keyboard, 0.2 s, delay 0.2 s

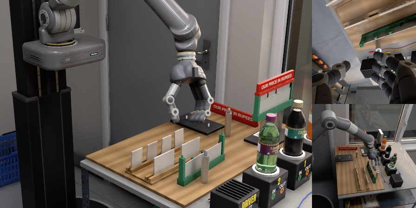R 112 621 1522, 4 93 -38, 91 12 39, 54, tips 0 -46 176, 30 31 178, 0 31 178, -30 31 178. Base. Camera 865, 0 36 93, 100 -1 0

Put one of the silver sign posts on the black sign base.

> d19 f21 s5 i6 q3 j2 x19 thumb 0 1 -2 index 0 -4 -1 middle 0 -4 -1 ring 0 -4 -1
